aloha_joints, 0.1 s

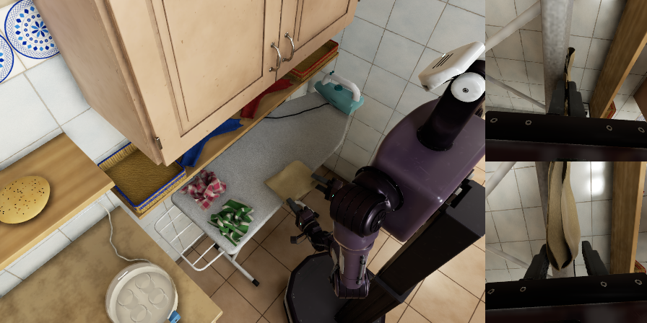R joints -14 14 -55 61 56 32 -54, 369 -99 884, 98 19 -5, 5 0 100, 46. L joints -18 7 -45 63 46 37 -65, 364 59 888, 98 -19 -5, 5 1 100, 4. Torso joints 944. Base. Camera -28 653 2140, 44 -38 -81, -67 -74 -2
[-0.319, 0.118, -0.794, 1.093, 0.794, 0.653, -1.140, 0.04, -0.239, 0.241, -0.953, 1.065, 0.969, 0.552, -0.941, 0.42, 0.944, 0.000, 0.000, 0.000]

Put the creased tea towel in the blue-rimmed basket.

[-0.319, 0.119, -0.794, 1.094, 0.794, 0.651, -1.141, 0.00, -0.240, 0.236, -0.949, 1.065, 0.972, 0.548, -0.943, 0.31, 0.944, 0.000, 0.000, 0.000]
